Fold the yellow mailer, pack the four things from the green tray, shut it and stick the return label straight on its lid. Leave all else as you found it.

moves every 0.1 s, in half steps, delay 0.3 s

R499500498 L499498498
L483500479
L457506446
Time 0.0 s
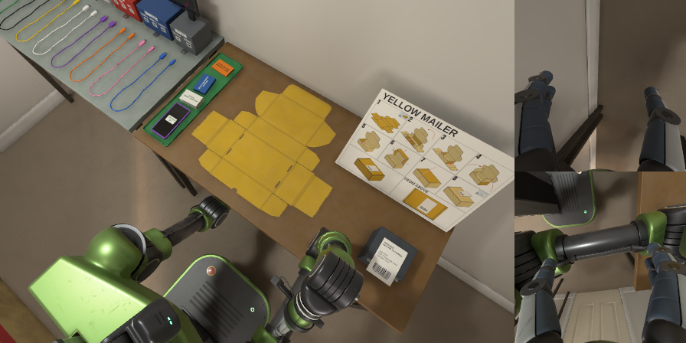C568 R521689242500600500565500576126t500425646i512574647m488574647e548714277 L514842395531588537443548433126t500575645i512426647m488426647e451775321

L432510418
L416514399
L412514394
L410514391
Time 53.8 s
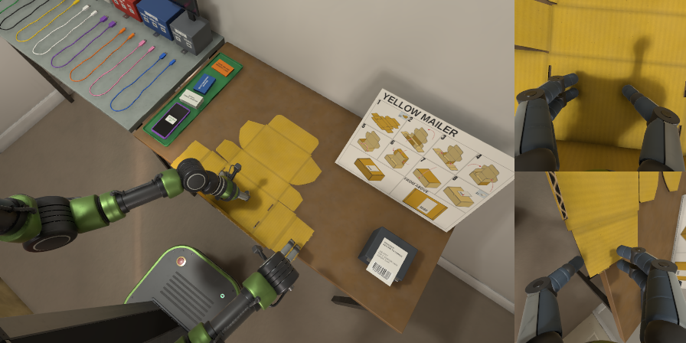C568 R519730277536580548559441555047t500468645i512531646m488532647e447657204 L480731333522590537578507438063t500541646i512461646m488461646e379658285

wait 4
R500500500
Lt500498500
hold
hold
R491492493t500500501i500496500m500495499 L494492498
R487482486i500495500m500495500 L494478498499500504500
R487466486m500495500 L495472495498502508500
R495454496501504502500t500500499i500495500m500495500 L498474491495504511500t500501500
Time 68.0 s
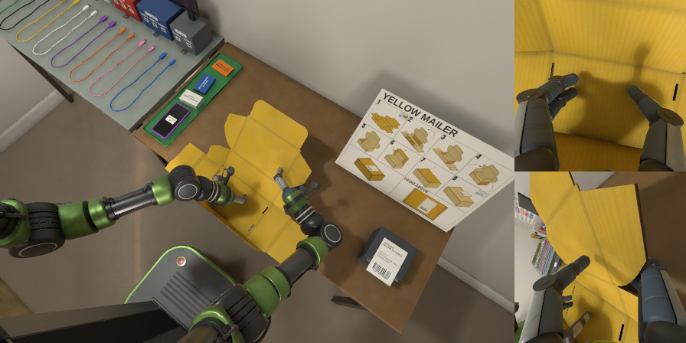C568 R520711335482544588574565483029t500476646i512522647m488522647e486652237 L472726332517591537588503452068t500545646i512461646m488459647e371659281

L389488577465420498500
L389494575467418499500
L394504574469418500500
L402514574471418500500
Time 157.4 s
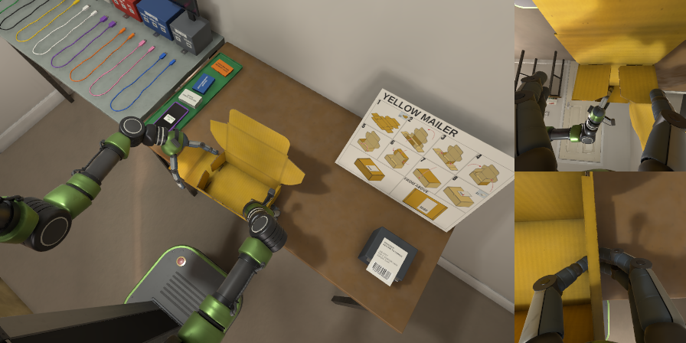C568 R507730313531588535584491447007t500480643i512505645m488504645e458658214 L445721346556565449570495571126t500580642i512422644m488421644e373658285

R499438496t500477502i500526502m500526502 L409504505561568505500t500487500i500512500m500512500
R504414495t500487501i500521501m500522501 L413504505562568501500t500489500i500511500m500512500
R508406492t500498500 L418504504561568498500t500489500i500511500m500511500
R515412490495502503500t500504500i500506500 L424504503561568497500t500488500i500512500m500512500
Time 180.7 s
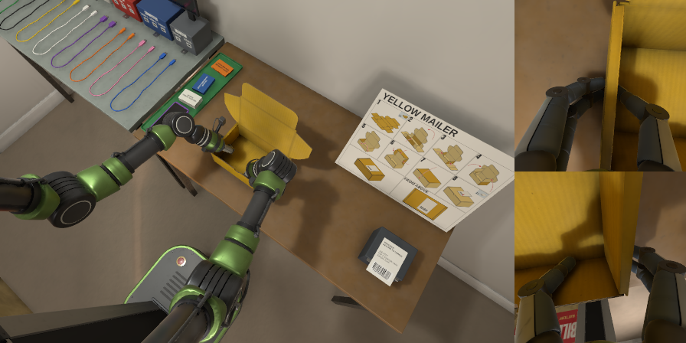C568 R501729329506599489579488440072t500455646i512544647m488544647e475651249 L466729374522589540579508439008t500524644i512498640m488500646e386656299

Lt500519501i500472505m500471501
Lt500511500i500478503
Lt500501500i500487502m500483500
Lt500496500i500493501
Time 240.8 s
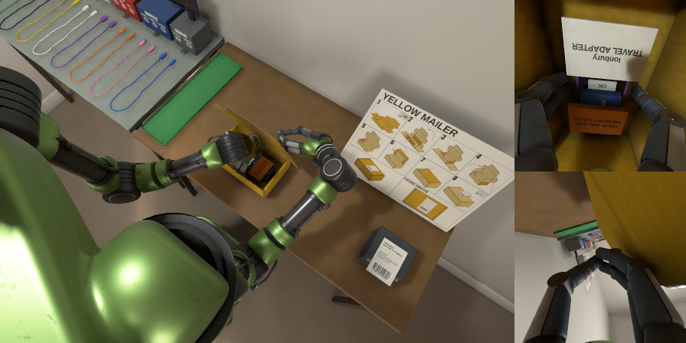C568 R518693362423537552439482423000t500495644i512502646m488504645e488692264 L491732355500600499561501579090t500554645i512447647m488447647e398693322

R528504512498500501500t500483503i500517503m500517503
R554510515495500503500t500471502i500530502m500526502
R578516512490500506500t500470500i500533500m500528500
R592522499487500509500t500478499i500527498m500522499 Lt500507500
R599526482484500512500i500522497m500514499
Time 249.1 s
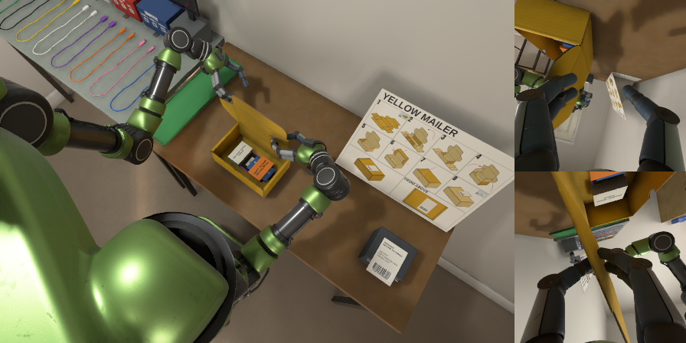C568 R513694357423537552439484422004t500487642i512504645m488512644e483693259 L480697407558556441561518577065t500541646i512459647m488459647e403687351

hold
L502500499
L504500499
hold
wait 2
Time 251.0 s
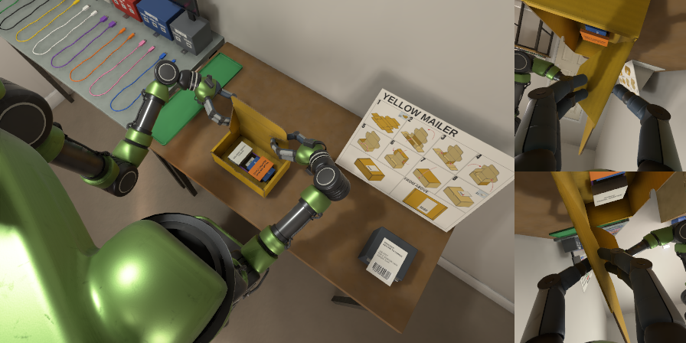C568 R513694356423537552440484422004t500487642i512504645m488512644e483693259 L479697380568537437561518577035t500527646i512475647m488476646e392693327

R498514499 L528492497i500505500
L523494500i500505500
L518494503i500505500
L512494501i500505500
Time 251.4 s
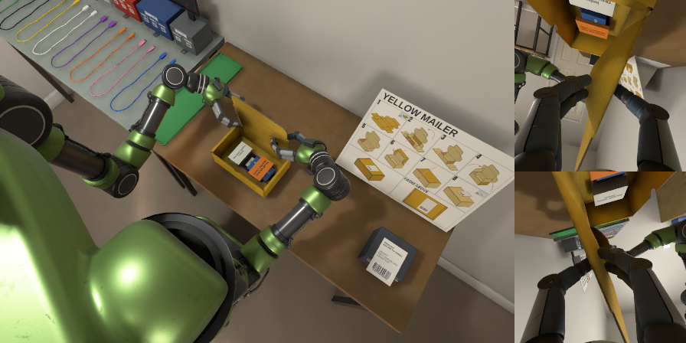C568 R513694357423537552439484422004t500487642i512504645m488512644e483693259 L485695378568537437562517577031t500526646i512481647m488474647e393693328

Lt500494498i500503499m500504499
L504496499t500485495i500509496m500511497
L502496499t500478491i500515493m500516495
L501496498t500482492i500515493m500515495
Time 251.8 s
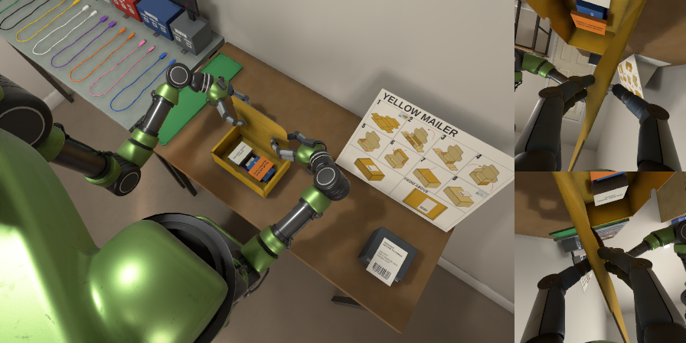C568 R513694357423537552439484422004t500487642i512504645m488512644e483693259 L487694378568537437562517577030t500526646i512485647m488474647e394693329

L499498498t500487495i500514495m500513496
L497498497t500491497i500511496m500510497
Lt500490496i500511496m500510497
Lt500488495i500511495m500511497
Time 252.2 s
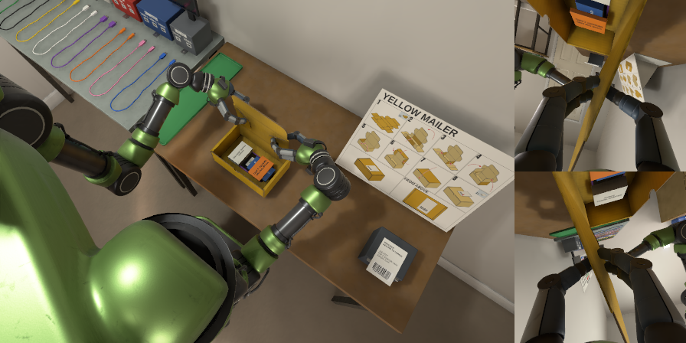C568 R513694357423537552439484422004t500487642i512504645m488512644e483693259 L488694378568537437562517577005t500511640i512492644m488484644e394693329

Lt500486494i500513494m500512496
hold
hold
hold
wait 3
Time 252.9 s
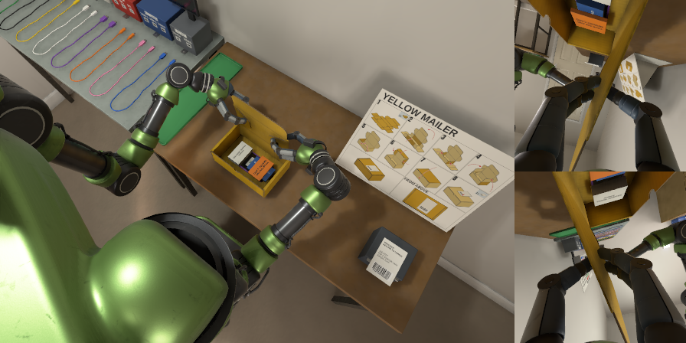C568 R513694357423537552439484422004t500487642i512504645m488512644e483693259 L487694378568537437562517577006t500512642i512493645m488485645e394693329

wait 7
Lt500492497i500507497m500506498
Lt500501500i500501500m500501500
Lt500501500i500499500m500499500
Lt500502500i500497500m500497500
Lt500503500i500496500m500496500
Lt500510501i500486500m500491500
Lt500520503i500476501m500483501
Lt500515503i500480501m500482501
L498500499i500489501m500485500
Lm500490500
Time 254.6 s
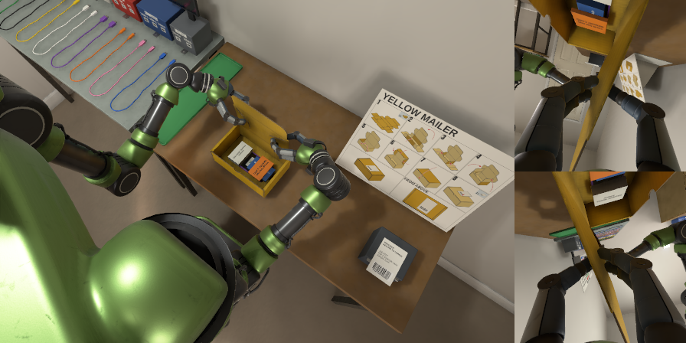C568 R513694357423537552439484422004t500487642i512504645m488512644e483693259 L487693377568537437562517577017t500517642i512487645m488479645e394693329

Lt500501500m500495500
Lm500499500
L498500499m500506500
Lm500508500
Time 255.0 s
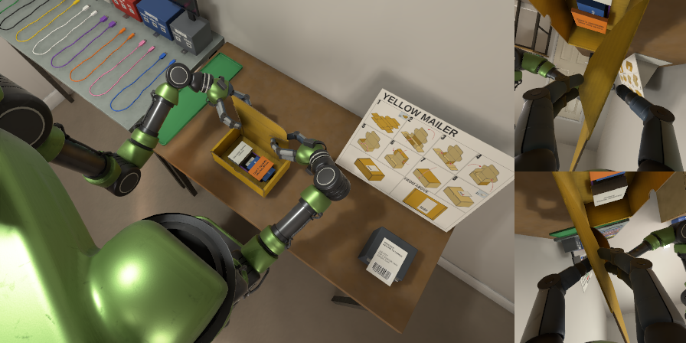C568 R513694357423537552439484422004t500487642i512504645m488512644e483693259 L487693377568537437562517577050t500532645i512469646m488460646e394693329

L494500498
L488502497m500507500
L482502497m500507500
L478502498m500507500
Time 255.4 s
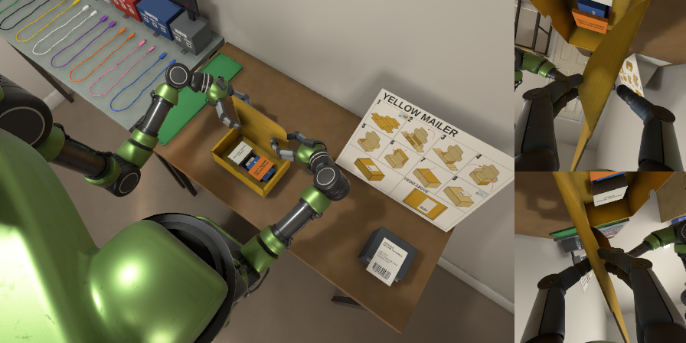C568 R513694357423537552439484422004t500487642i512504645m488512644e483693259 L487693377568537437562517577050t500532645i512468646m488462646e394693329

L473502501m500506500
L467502505
L461502514
L453500528
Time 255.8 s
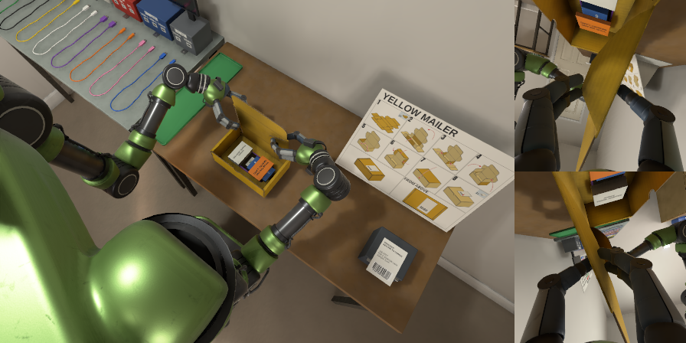C568 R513694357423537552439484422004t500487642i512504645m488512644e483693259 L484694377568537437562517577047t500532645i512468646m488467647e393693327

L457488550504500507500m500501500
L471468575514500523500m500499500
L492452587525502538500m500498500
L513444585531504550500
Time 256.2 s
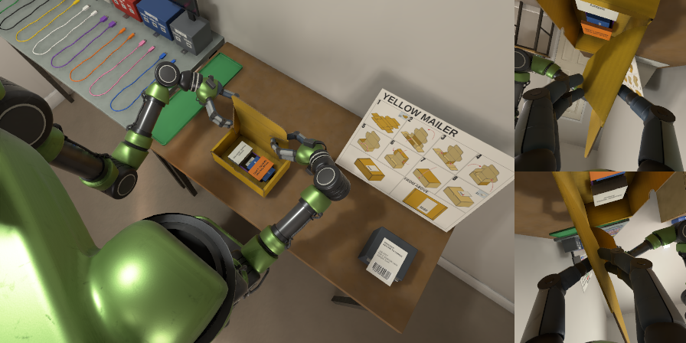C568 R513694357423537552439484422004t500487642i512504645m488512644e483693259 L477694381568538437561517577046t500532645i512468646m488470647e392693328

L533444566537508554500m500499500
L552442544541510555500
L570442516545514554500
L590438490550516552500
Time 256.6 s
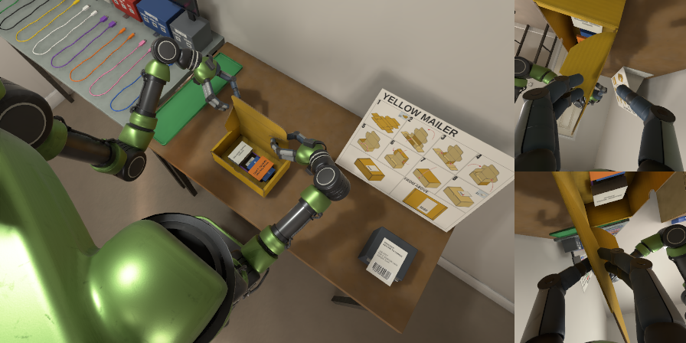C568 R513694357423537552439484422004t500487642i512504645m488512644e483693259 L476688393558557442559519578047t500532645i512468646m488468647e398691339

L601438466551518548500
L605440446551518541500
L601444429548516536500
L596450417547512532500
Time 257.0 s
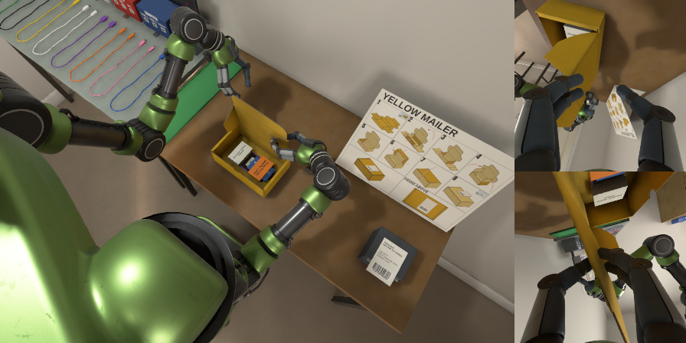C568 R513694357423537552439484422004t500487642i512504645m488512644e483693259 L489679395530586459560516578047t500532645i512468646m488468647e418682354

L587458406548508530500
L578470401548500528500
L560480413542498522500
L535490443
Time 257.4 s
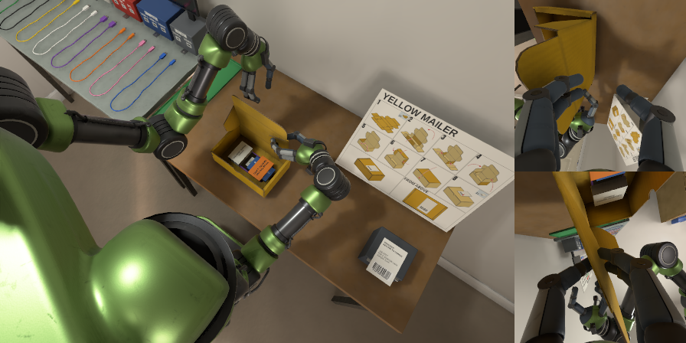C568 R513694357423537552440484422004t500487642i512504645m488512644e483693259 L502672386512597479564509577047t500532645i512468646m488468647e431677351

L514496473512498508500
hold
hold
hold
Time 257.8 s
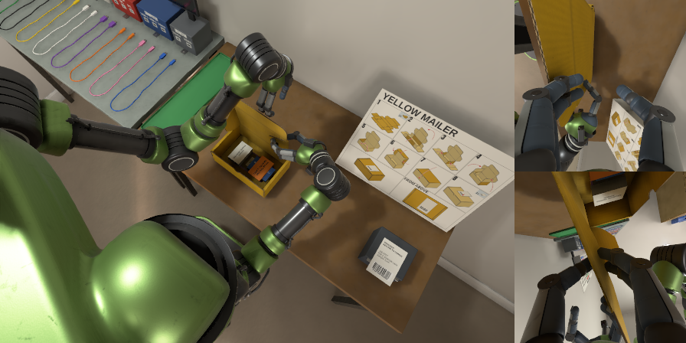C568 R513694356423537552440484422004t500487642i512504645m488512644e483693259 L511669373501600499563500578047t500532645i512468646m488468647e442674340

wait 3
L498500501
hold
hold
L484494483511500491500
L471488465521500483500
L460492451524502480500
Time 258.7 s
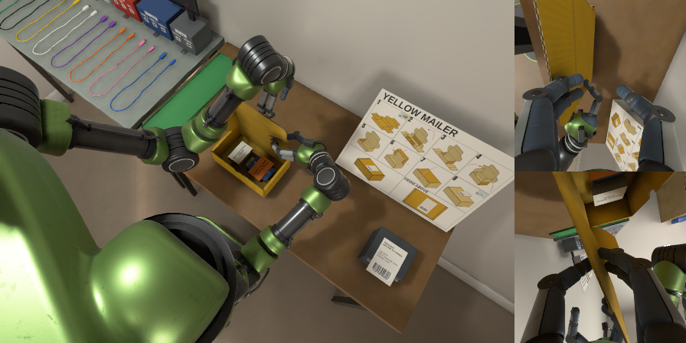C568 R513694357423537552440484422004t500487642i512504645m488512644e483693259 L511669373500600500563500578047t500532645i512468646m488468647e443674339

L458502449519500485500
L463524454508500494500
L469542464497500503500
Rt500513494m500483494 L477558473490500507500i500497501m500497500
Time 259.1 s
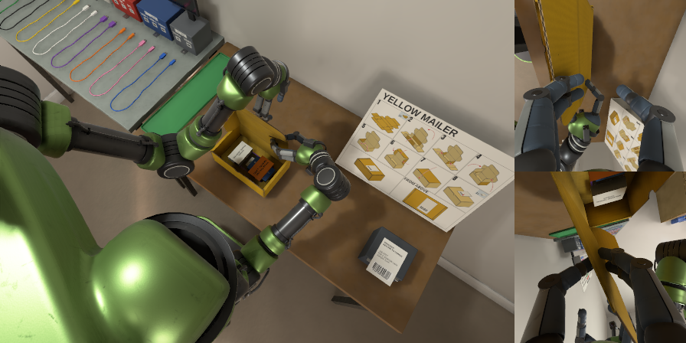C568 R513694356423537552440483422004t500488642i512505645m488514645e483693258 L507667368508599509562488577046t500532645i512470646m488470647e436680333

L484566483489500509500i500496501
L491554489m500497500
Lm500496501
Li500495501m500496501
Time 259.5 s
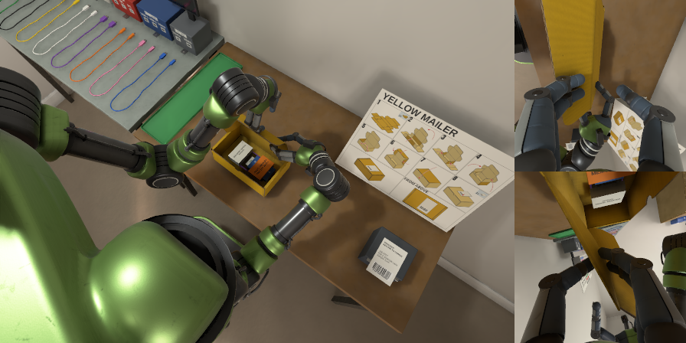C568 R513695356423537552440483422005t500489642i512505645m488515646e483693259 L503673363508599509562488577046t500532645i512470646m488470646e430683330

hold
Li500495501m500496501
hold
Li500495501m500496501
